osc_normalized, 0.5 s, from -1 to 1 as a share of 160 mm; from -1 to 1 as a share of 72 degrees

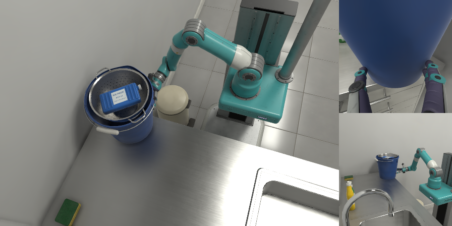R 299 -437 976, 95 -27 -17, -28 -96 0, 106, tips 0 -64 122, 10 64 122, -10 62 123. Camera 837 -16 2074, -41 -22 -88, -34 94 -8

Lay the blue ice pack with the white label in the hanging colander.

[0.202, -0.099, 0.000, 0.001, -0.001, 0.071, -1.00, 0.000, 0.007, -0.002, 0.000, -0.014, 0.004, 0.000, 0.000, 0.000]
